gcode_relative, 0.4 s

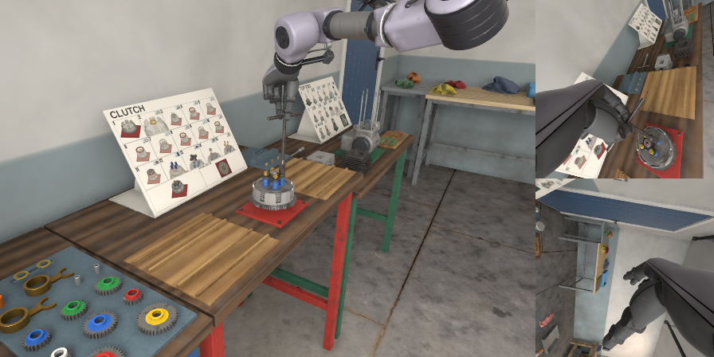R 642 -365 507, -59 -67 -45, 68 -71 16, 96, tips 15 -12 123, 26 105 124, 5 106 125, -16 106 122, -40 102 103. L 419 422 266, 0 1 -100, -89 46 0, 2, tips 17 -38 124, 21 -58 126, 5 -52 124, -12 -43 56, -28 -40 51. Base. Camera -246 1052 492, 69 -60 -40, -65 -76 2

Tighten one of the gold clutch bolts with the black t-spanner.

T2 G91 G1 X-0.1 Y0.2 Z-0.7 A0.2 B0.0 C-5.7 S0.0
T2 M100 (thumb) -0.7 0.5 0.9
T2 M100 (index) 0.1 1.4 -0.5
